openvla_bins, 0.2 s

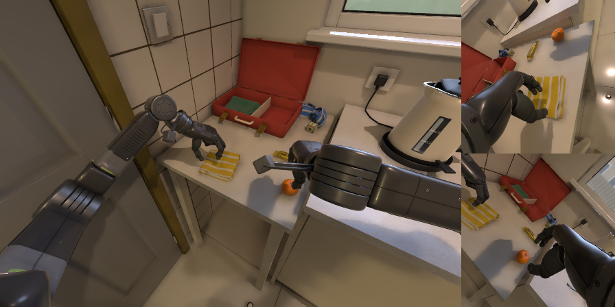R 159 48 466, 6 55 83, 16 -83 54, 49, tips 15 15 124, 24 79 125, 6 79 125, -10 40 66, -21 39 60. L -71 10 641, 7 73 68, -98 18 -10, 40, tips 15 -19 125, 24 -74 126, 6 -74 125, -10 -40 66, -22 -39 59. Base. Head 13 38. Camera 1338, -2 -73 -68

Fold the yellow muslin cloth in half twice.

128 128 128 128 128 128 132 128 128 128 128 128 128 128 128 128 128 128 128 128 128 128 131 125 129 127 112 113 106 128 128 128 128 128 128 128 128 128 128 128 128 128 128 128 128 128 128 128 128
